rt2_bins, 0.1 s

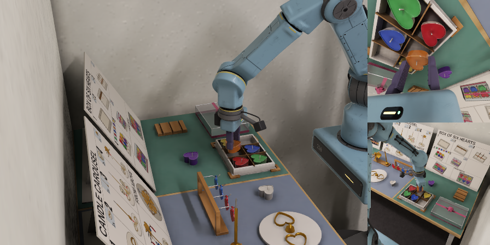R 510 38 62, 0 0 -100, 64 77 0, 41. Camera 878 1160 745, -18 -87 -46, -97 23 -4

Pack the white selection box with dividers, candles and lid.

0 128 127 125 128 128 128 145
